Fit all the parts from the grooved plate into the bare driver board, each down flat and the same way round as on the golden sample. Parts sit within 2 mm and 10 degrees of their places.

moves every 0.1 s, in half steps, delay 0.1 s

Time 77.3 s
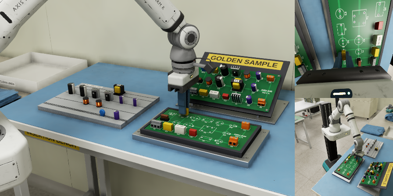C523 R521629521500600500447500415011e462505489

R498502499
R500506500
R500508500
hold
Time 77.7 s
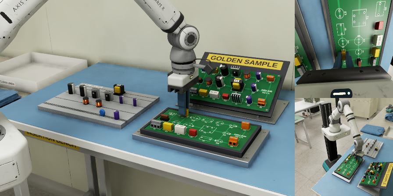C523 R521629521500600500447500415011e463506489

hold
R500502500500500500510
R500502500500500500509
hold
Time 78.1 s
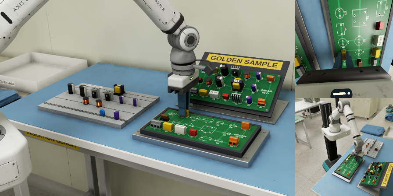C523 R521630521500600500447500415011e463506489

R500500500
R500496500
R500486500
R497474500
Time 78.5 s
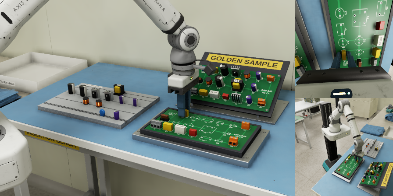C523 R521630521500600500447500415020e463506490

R490458502
R478446505
R447454511
R418468519
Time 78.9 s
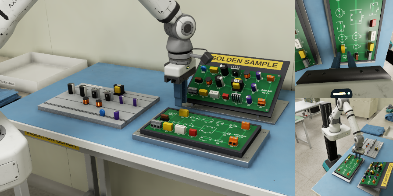C523 R518621522500600500447500415020e459501488

R403484524
R399494524
R399500524
R397502525
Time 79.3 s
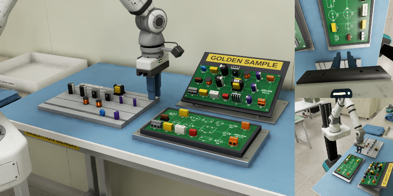C523 R497618526500600500447500415020e447491490

R397502525
R399502524
R400506522
R404510523502498501500
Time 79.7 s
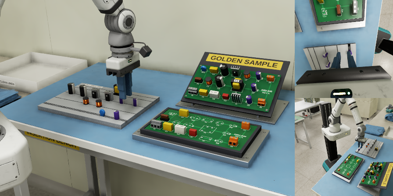C523 R475618532501600500447500415020e436486492

R420516520
R439522515
R462524508499500502500
R482522503
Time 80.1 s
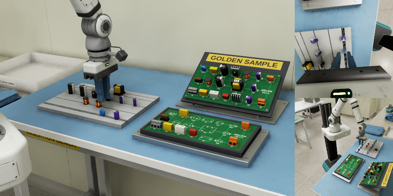C523 R459622535500600500448500414020e429484496

R494514501
hold
hold
hold
R500510500
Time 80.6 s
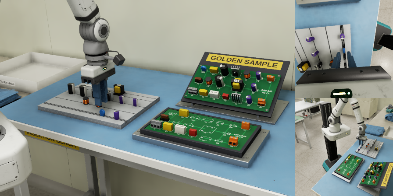C523 R458625536500600500448500414020e429486499

R500522500
R500534500
R500538500
R500532500
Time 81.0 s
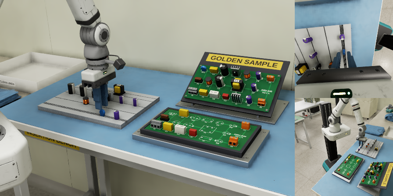C523 R458629536500600500448500414020e431488501

R500520500
R500510500
hold
hold
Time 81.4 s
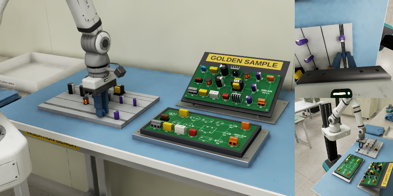C523 R458634536500600500448500414020e433491504

R500498500500500500480
hold
hold
hold
hold
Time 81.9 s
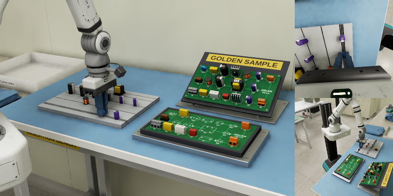C523 R458634536500600500448500414008e433491504

hold
hold
hold
R500488500
R500472500
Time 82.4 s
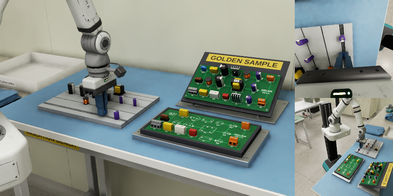C523 R458634536500600500448500414007e433491504

R501452498
R507440498
R535436492
R564442488500500500500
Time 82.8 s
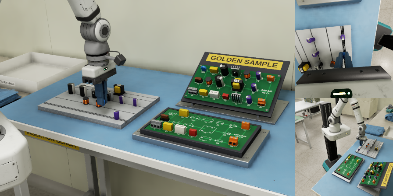C523 R459623535500600500448500414007e430486499

R589460482
R600478481
R603488481
R603492481
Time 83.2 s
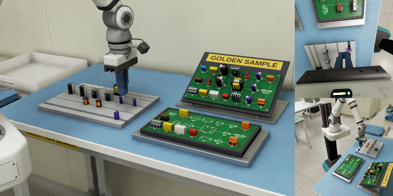C523 R479615532499600500448500415007e434485492

R603494481
R603498481
R600508481
R591520483
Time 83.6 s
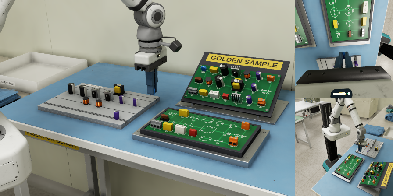C523 R501615528500600500448500415007e445490490

R564536488
R536546493
R514540499
R504528501
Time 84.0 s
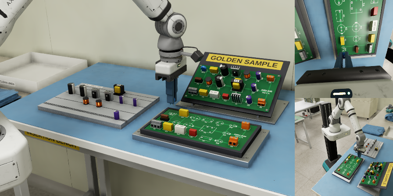C523 R513623525500600500448500415007e455499490

hold
hold
R497500500
hold
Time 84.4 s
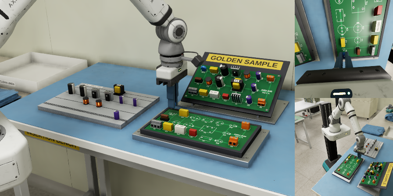C523 R513625526500600500448500414007e457501491

hold
R500506500
R500514500
R500518500
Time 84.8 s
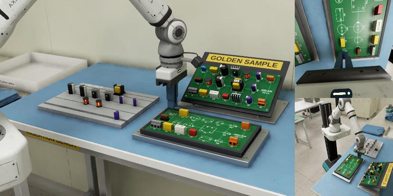C523 R513626526500600500448500414007e457501491

R500514500
R500506500
R497502500
R498502499
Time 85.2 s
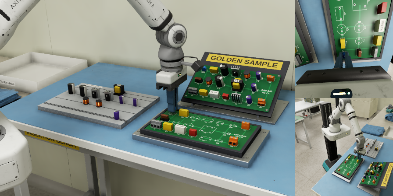C523 R513629526500600500448500414007e458503492

R501502498
R500504500
R500508500
hold
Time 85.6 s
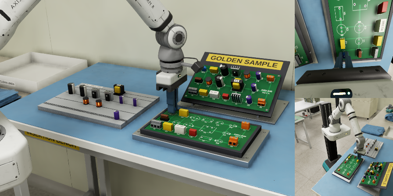C523 R513630526500600500448500414007e459503492

R500502500
R500500500500502500500
hold
hold
R500500500500500500510
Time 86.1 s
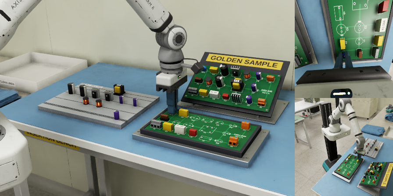C523 R513630526500600500447500415007e459504492

R500500500500500500509
hold
hold
R500498500
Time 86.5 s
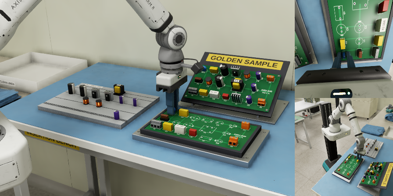C523 R513630526500600500447500415016e459504492

R500488500
R497472500
R492454504
R480444509500500500503
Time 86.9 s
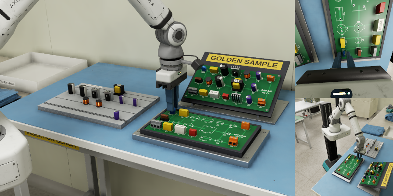C523 R513626526500600500447500415016e458502492

R450452524
R421466537500498500506
R408482544
R404496546500500500503
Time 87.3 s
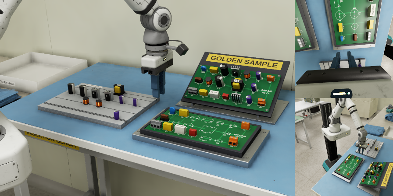C523 R500617532500600500448500415022e449494492

R404502546
R403502547500500500503
R403502547
R404504546
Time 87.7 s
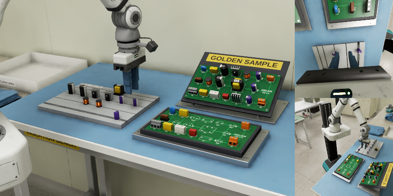C523 R480618542501600500448500415028e438489497

R407506545
R409510545500498503503
R423516538
R440524526
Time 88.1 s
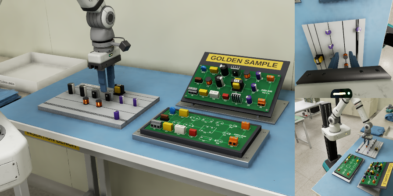C523 R460619551500600500449500414031e428488503

R465526515
R484522507
R495512503
hold
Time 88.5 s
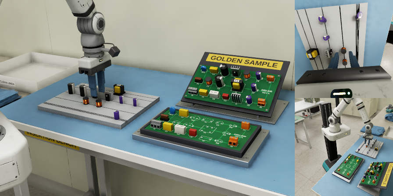C523 R453624554500600500449500414031e426490507

hold
hold
R500512500
R500524500
R500534500
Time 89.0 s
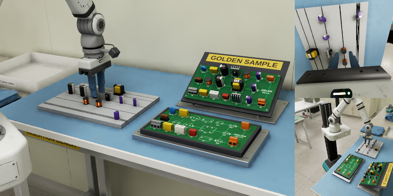C523 R453625554500600500449500414031e426491508

R502536501
R500530500
R500520500
R498510499
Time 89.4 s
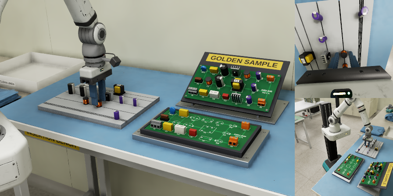C523 R453632554500600500449500414031e428495512

hold
hold
R500498500500500500469
hold
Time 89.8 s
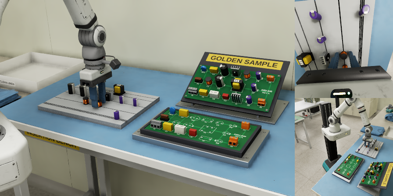C523 R453634554500600500449500414031e429496513

hold
R500500500
hold
hold
